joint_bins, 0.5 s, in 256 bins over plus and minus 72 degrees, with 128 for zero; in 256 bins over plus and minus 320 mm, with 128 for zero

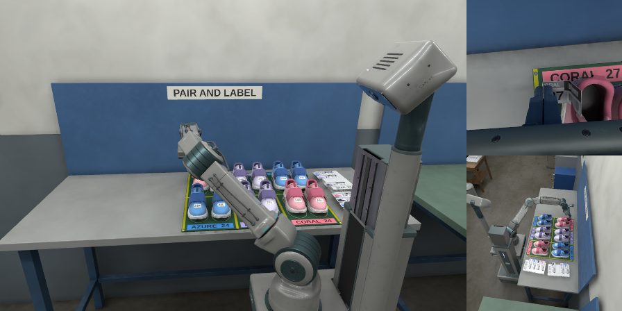R joints 29 52 -64 67 42 55 6, 373 -638 75, 1 -50 -87, -100 0 -1, 0. Torso joints 297. Base. Camera 304 646 585, -9 -94 -34, -100 9 1

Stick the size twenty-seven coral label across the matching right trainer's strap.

135 126 127 108 124 145 134 0 128 128 128 128
